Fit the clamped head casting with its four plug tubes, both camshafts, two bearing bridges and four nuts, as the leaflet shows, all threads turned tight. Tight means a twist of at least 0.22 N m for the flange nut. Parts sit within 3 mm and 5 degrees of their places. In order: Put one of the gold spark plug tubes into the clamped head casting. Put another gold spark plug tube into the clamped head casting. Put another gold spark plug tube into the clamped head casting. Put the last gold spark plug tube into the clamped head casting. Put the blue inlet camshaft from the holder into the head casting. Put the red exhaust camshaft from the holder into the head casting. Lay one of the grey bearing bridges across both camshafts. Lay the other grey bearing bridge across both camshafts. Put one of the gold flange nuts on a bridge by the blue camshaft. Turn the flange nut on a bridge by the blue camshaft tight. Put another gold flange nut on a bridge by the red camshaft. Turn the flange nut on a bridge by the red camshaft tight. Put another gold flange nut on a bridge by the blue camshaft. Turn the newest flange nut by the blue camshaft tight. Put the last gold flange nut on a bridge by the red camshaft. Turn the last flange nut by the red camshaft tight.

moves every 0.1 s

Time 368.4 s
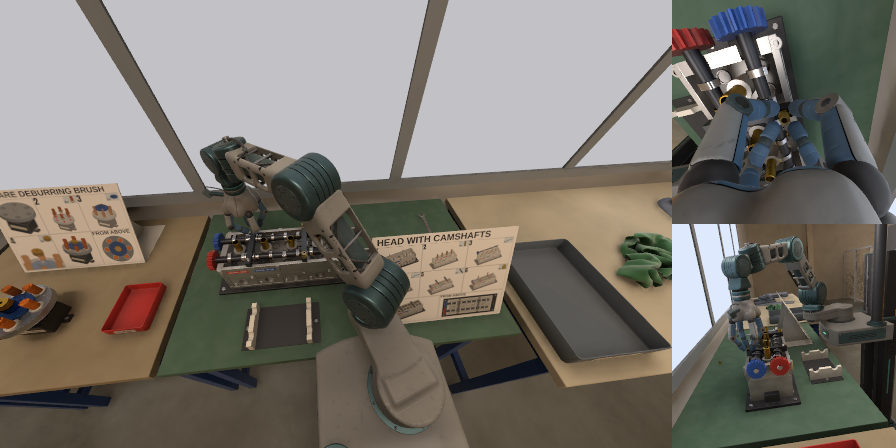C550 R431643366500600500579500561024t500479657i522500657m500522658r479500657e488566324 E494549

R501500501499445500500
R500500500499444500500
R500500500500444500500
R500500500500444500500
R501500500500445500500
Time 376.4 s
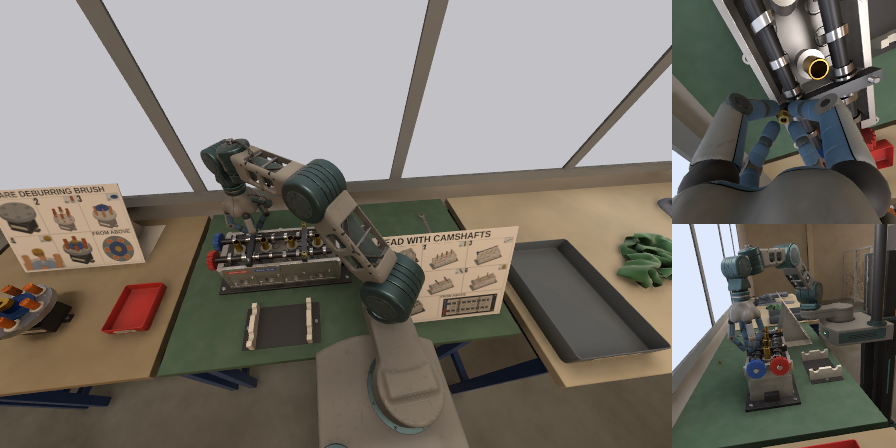C550 R431643366500600500416500446024t500478657i521500657m500522658r479500657e491572327 E494549

R500500500500445500500
R500500500500444500500
R500500500500444500500
R500500500500444500500
R500499500500444500500t500505500i495500500m500495500r504500500
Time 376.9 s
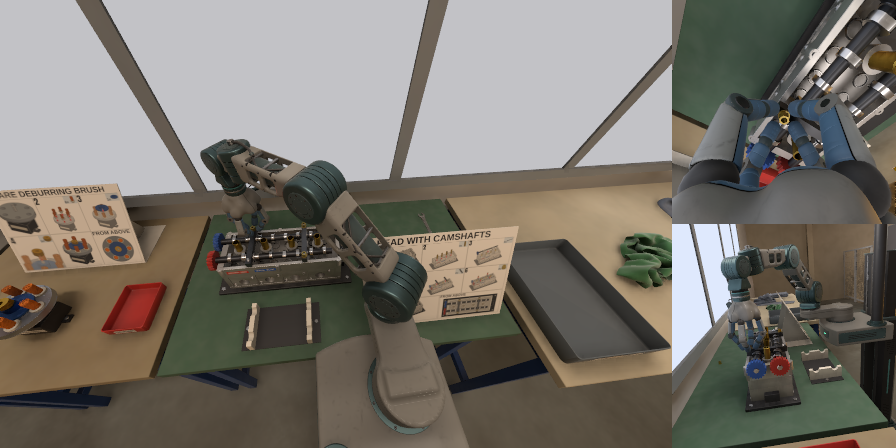C550 R431644366500600500505500400024t500478657i521500657m500522658r479500657e491573328 E494549

R500500500500444500500e502506501
R501500499500448500500i495500500m500495500r504500500
R501500500500468500500t500505500i495500500m500494500r504500500
R500500500500489500500t500505500i495500500m500495500r504500500
Rt500505500i499500500m500494500r504500500
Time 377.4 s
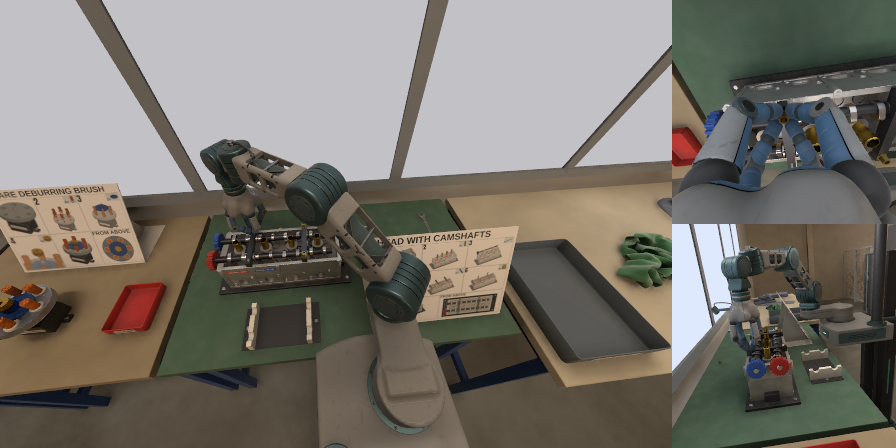C550 R431643366501600500569500427011t500485658i516500658m500515658r484500657e492574328 E494549

R500500500t500505498i492500496m500492496r506500497
R500500500500504500500t500515490i476500485m500476485r522500486
R500500500500524500500t500524483i463500473m500464472r534500474
R500500500500544501500t500520487i470500480m500470479r528500481
R500499500500554501500i469500479m500469478r529500480
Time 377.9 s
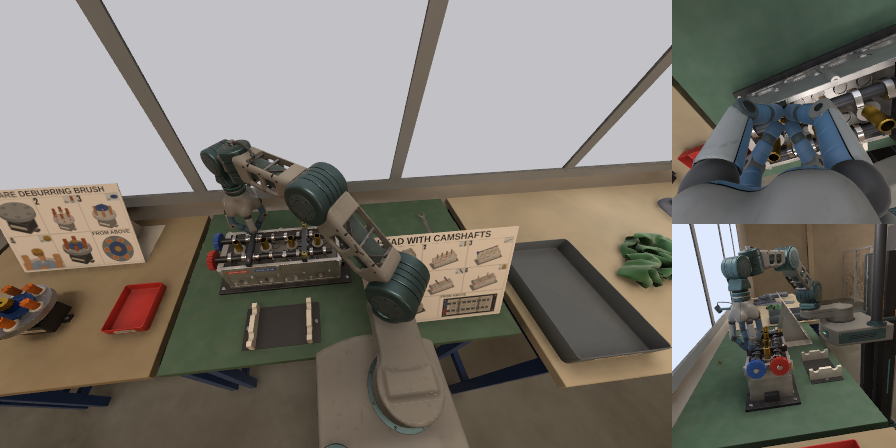C550 R431644366501600500549500413006t500487656i513500657m500512657r487500656e492574328 E494549

R500499500500556500500t500523485i466500474m500466474r532500476
R500499501500556499500t500525483i463500471m500463470r535500473
R500499501500556500500t500527482i461500469m500462468r537500471
R500499500501556500500e500500499
R500499500500556500500
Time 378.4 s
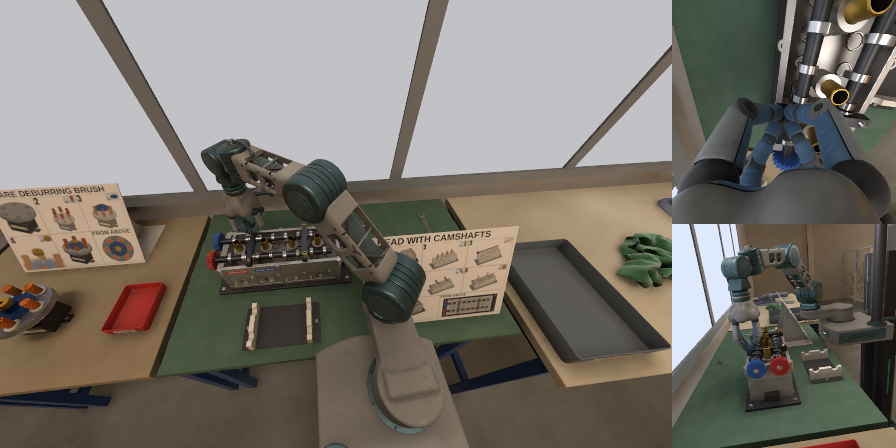C550 R431644366500600500441500420006t500486657i513500657m500512657r487500656e491572327 E494549

R501499500500556500500
R501499500500556500500
R501499500500556500500
R501499500500556500500
R501499500500556500500
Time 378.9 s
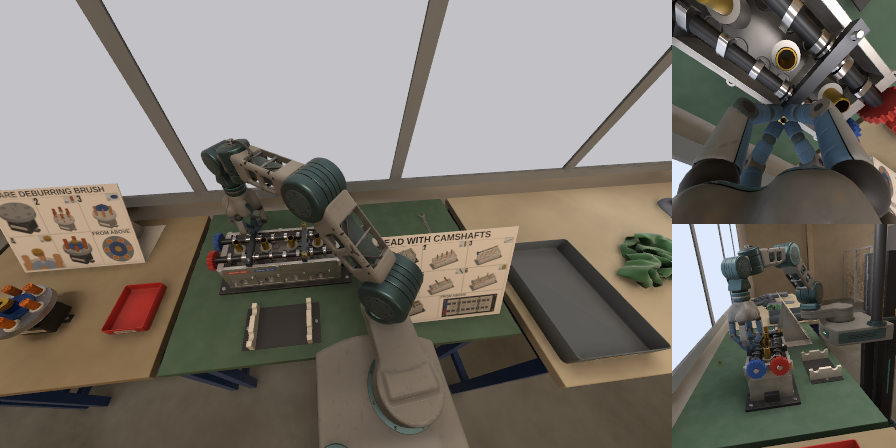C550 R431644366500600500401500512006t500487657i513500657m500512657r487500656e491570327 E494549

R501499500500556500500
R501499499500556500500
R501499499500556500500
R501499499500555500500
R500499499500555499500
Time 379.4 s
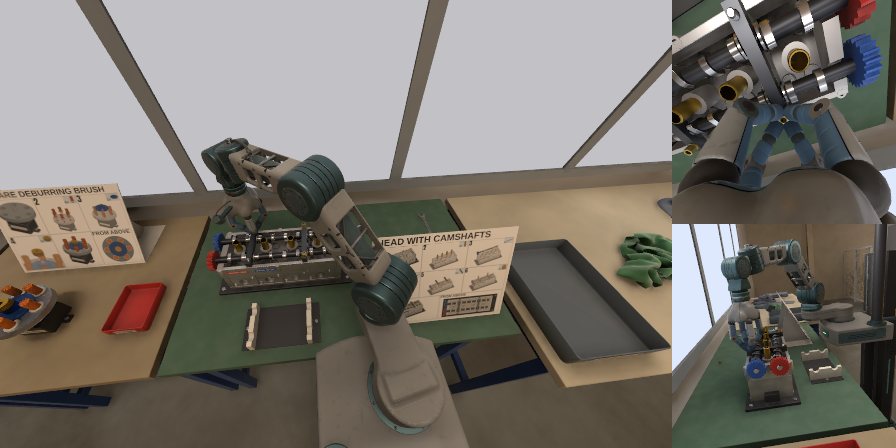C550 R431644366500600500461500592006t500486657i513500657m500512657r487500656e490568325 E494549

R500499499500556499500
R500499499500556500500e500499499
R500499499500556501500
R500499499500556500500
R500499499500556500500
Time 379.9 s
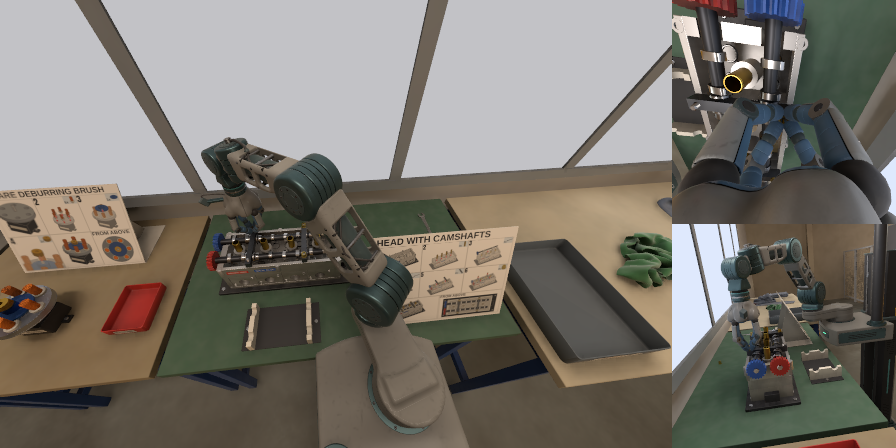C550 R431644366500600500561500579006t500486657i513500657m500512657r487500656e488567324 E494549

R500500499500555500500
R500500499500555500500
R499499499500556500500t500520487i470499478m500470478r529499479
R499499500500556500500t500507496i489500494m500489494r511500494
R499499500500552500500t500499500i501500500m500501500r499500500
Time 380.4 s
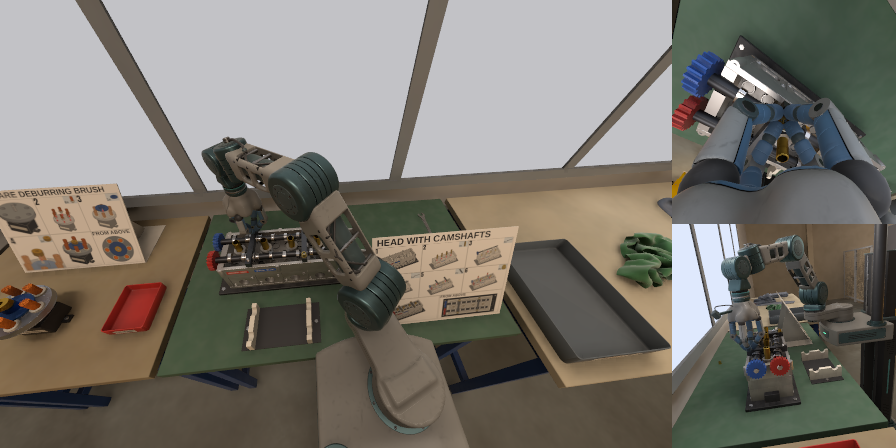C550 R431644366500600500599500487007t500486657i513500657m500512657r486500656e487565323 E494549

R499499500500533500500t500497500i503500500m500503500r497500500
Rt500495500i504500500m500504500r495500500
Rt500494500i506500499m500507499r493500500
Ri506500500m500508500r495500501
R500500500500496500500i504500501m500505500
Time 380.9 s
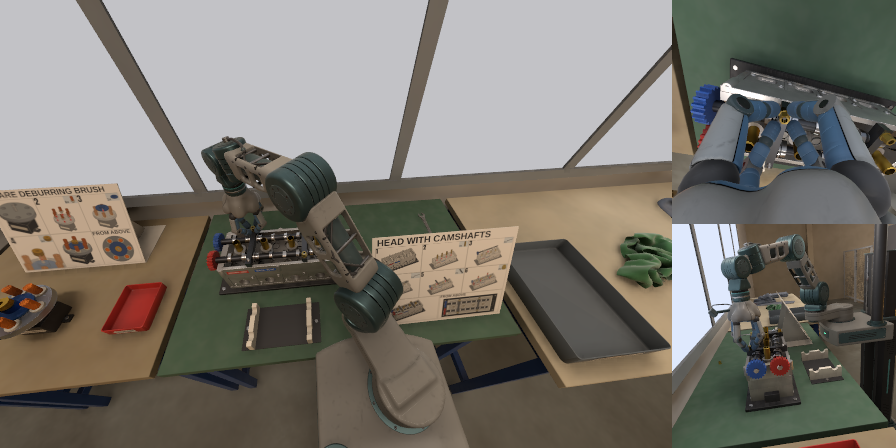C550 R431644366500600500591500459019t500480657i519500657m500519657r480500657e486565322 E494549

R501500500500477500500
R501499500500456500500e505503504
R501499500500446500500m500499500
R500500501500444500500
R499500500500444500500
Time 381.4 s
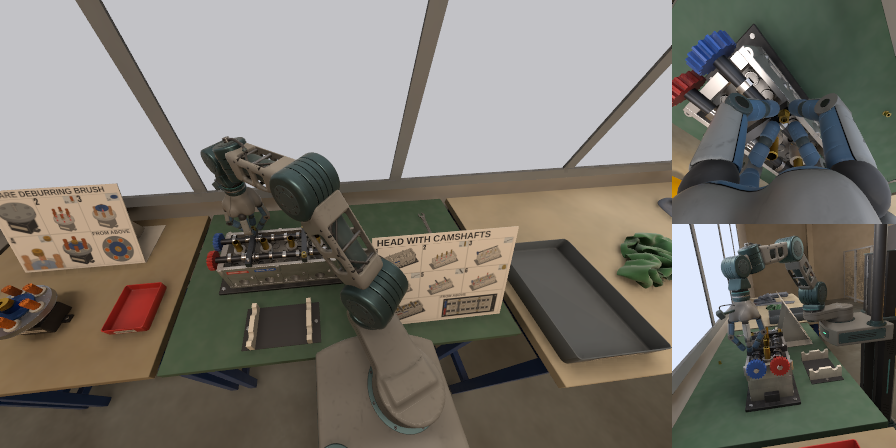C550 R431643366500600500594500533024t500478657i522500658m500522657r478500657e487566324 E494549

R500500500500444500500
R501499500500445500500
R501500500500445500500
R500500500499444500500
R500500500499444500500
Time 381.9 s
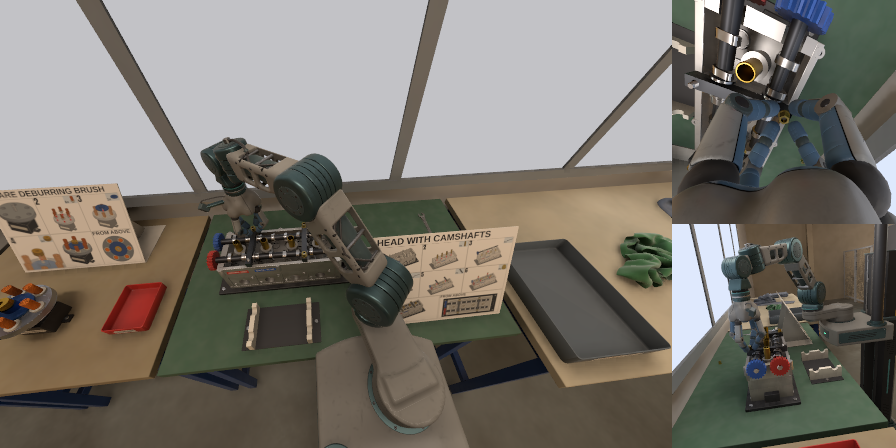C550 R431643366500600500529500596024t500478657i522500658m500521657r478500657e489567325 E494549

R500500500500444500500
R500500500500444500500e504506504
R500500500500444500500
R501500501499445500500
R500500500499445500500
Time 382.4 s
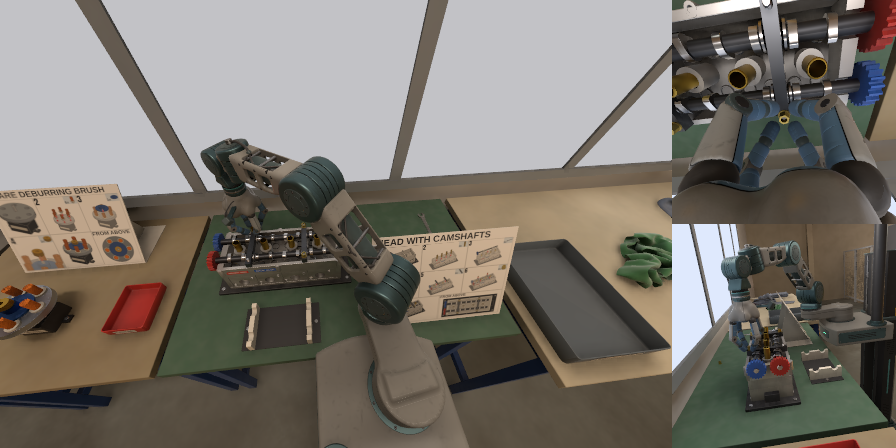C550 R431644366500600500423500564024t500478657i522500658m500521657r478500657e490570326 E494549

R500500500500444500500
R500500500500444500500
R500500500500444500500
R500500500500444500500
R500500499500445500500
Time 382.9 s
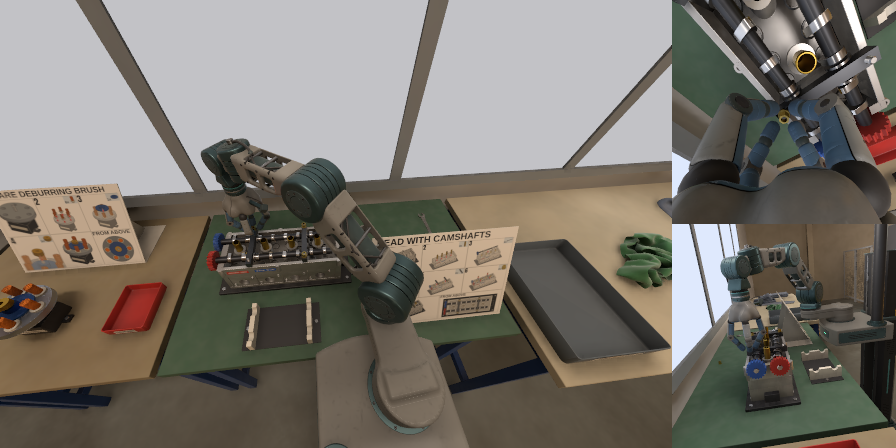C550 R431644366500600500406500465024t500478657i522500658m500521657r478500657e491571327 E494549

R500500500500445500500
R500500500500444500500
R500500500500444500500e502505501
R500500500500444500500
R501500500500444500500
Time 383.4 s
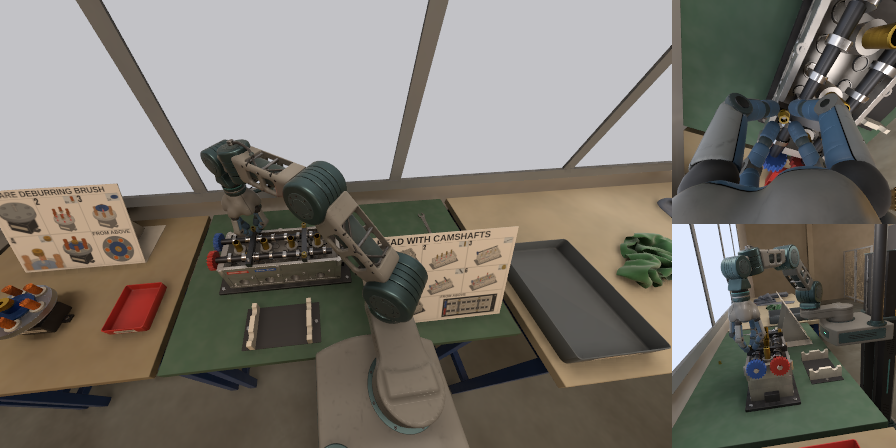C550 R431644366500600500473500404024t500478657i522500658m500521657r478500657e491573328 E494549

R500501499500445500500t500504500i494500499m500495500r505500500
R500501500500445500500
R501500501500448500500i494500500r505500500
R501500500500467500500t500504500i495500500m500496500r505500500e501504501
R500500500t500504500i496500500m500496500r505500500
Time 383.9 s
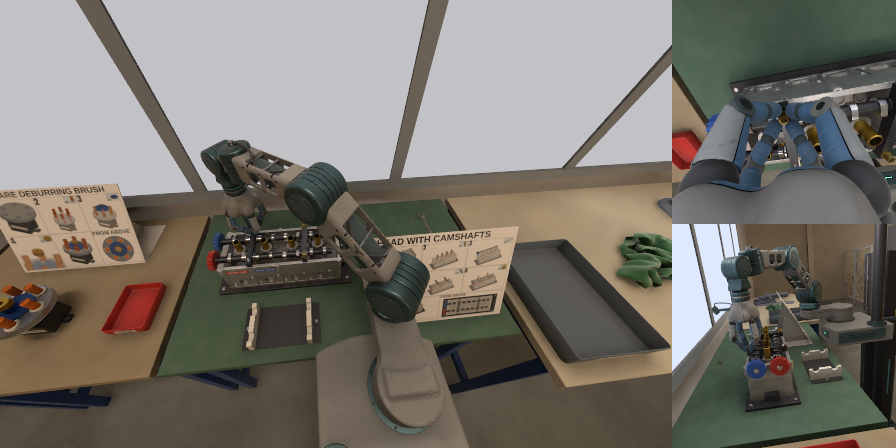C550 R431644366501600500565500424015t500482657i516500657m500517657r483500658e492574328 E494549

Ri495500500m500496500r505500500
Rt500501500i498500499m500499500r502500499
R500501500500504500500t500510494i482500490m500483490r517500490
R500501500500523500500t500520487i468500477m500469478r532500477
R500500500500544501500t500527481i460500467m500461468r540500467
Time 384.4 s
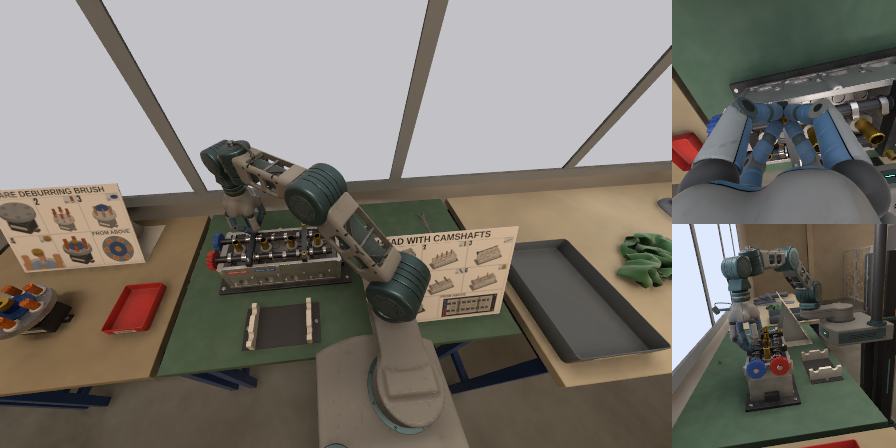C550 R431644366501600500564500423009t500485657i513500657m500514657r486500657e492574328 E494549

R500500500500554501500t500525483r539500468
R500499500500556500500
R499499500500556499500i462500469m500463470
R500499500500556500500
R500499500501556500500
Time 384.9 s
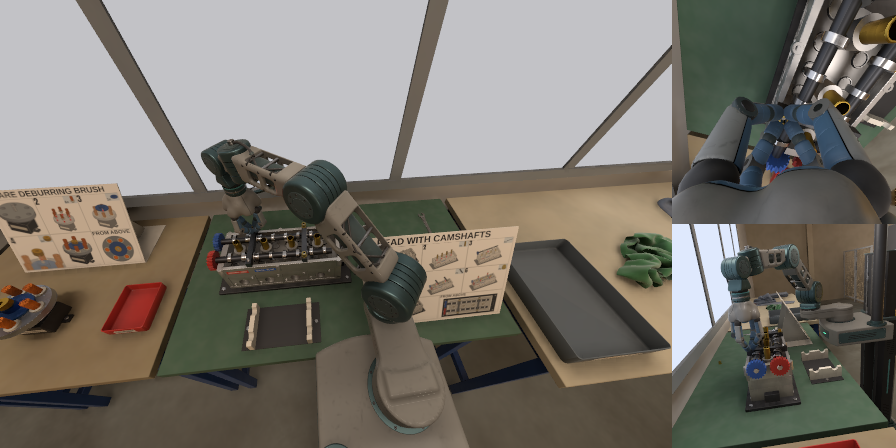C550 R431644366500600500459500409007t500486656i513500657m500513656r487500657e492572327 E494549

R500499500501556500500e499500499
R499500499500557500500t500521486i461500468
R497500498500557500500t500516490m500458468r540500467
R496500499500556500500
R496500499500556500500
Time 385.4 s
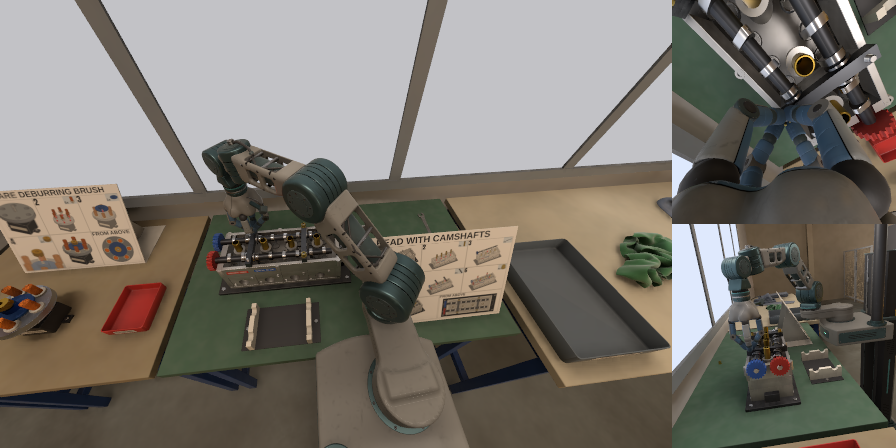C550 R432644366501600500400501491006t500492653i511500656m500517658r488500657e491571327 E494549

R496500500500556500500i462501468m500458466r539501467
R496500501500555500500t500515491i462502468r539502467
R496500502501555501500i462502468m500457466r538502468
R497500502501556501500t500514491i462502468r538502468
R498500504500557500500i466503471r541503467
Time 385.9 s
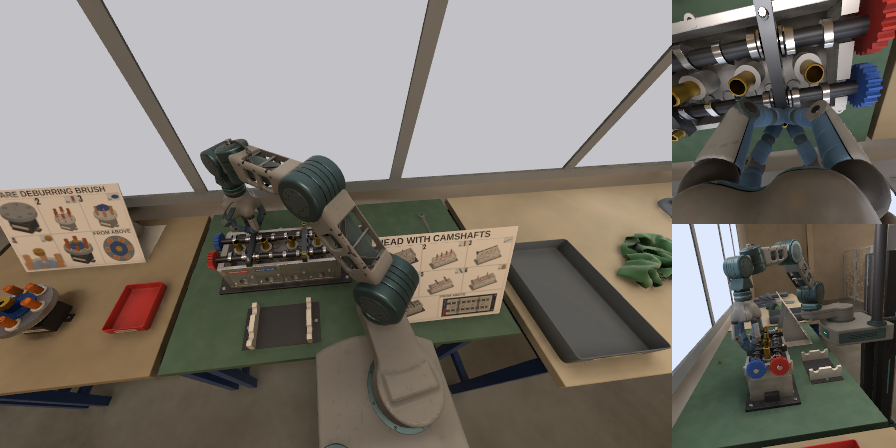C550 R431644365500600500433500574006t500492653i508500655m500518658r484500658e490568326 E494549

R501501507500558500500t500516488m499456464r544503465
R506501506500559499500m499458465r547503463
R510500504499559499500i473500476m500462469r550500463e501499501
R506504499499557499500i474500478m500468474r545500465
R503507500499557498500i471500476m500469475r533500473
